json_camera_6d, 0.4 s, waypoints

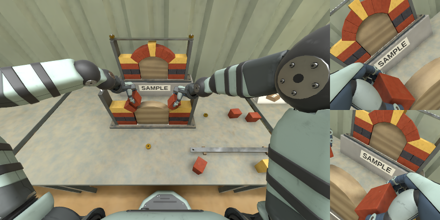R 47 -49 564, -44 61 66, -2 -74 67, 53, tips 13 7 105, 17 72 105, 3 72 105, -10 72 102. L -156 -66 571, 23 64 73, 0 75 -66, 52, tips 12 -8 104, 17 -73 105, 3 -73 105, -10 -73 102. Base. Head 0 48. Camera 604, 0 -67 -75
{"right": {"position": [0.047, -0.049, 0.564], "rotation": [-0.898, -0.278, -0.340, -0.023, -0.743, 0.669], "gripper": 0.053, "thumb": [0.013, 0.007, 0.105], "index": [0.017, 0.072, 0.105], "middle": [0.003, 0.072, 0.105], "ring": [-0.010, 0.072, 0.102]}, "left": {"position": [-0.156, -0.066, 0.571], "rotation": [0.972, -0.152, -0.179, -0.005, 0.749, -0.662], "gripper": 0.052, "thumb": [0.012, -0.008, 0.104], "index": [0.017, -0.073, 0.105], "middle": [0.003, -0.073, 0.105], "ring": [-0.010, -0.073, 0.102]}, "base": [0.000, 0.000, 0.000], "head": [-0.001, 0.837]}

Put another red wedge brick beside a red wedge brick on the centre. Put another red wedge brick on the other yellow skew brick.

{"right": {"position": [0.041, -0.052, 0.588], "rotation": [-0.886, -0.303, -0.351, -0.008, -0.746, 0.666], "gripper": 0.037, "thumb": [0.013, 0.032, 0.101], "index": [0.017, 0.059, 0.104], "middle": [0.003, 0.065, 0.104], "ring": [-0.010, 0.068, 0.102]}, "left": {"position": [-0.157, -0.066, 0.569], "rotation": [0.972, -0.152, -0.179, -0.005, 0.750, -0.661], "gripper": 0.038, "thumb": [0.014, -0.035, 0.099], "index": [0.017, -0.059, 0.104], "middle": [0.004, -0.064, 0.104], "ring": [-0.010, -0.069, 0.102]}, "base": [0.000, 0.000, 0.001], "head": [-0.001, 0.836]}
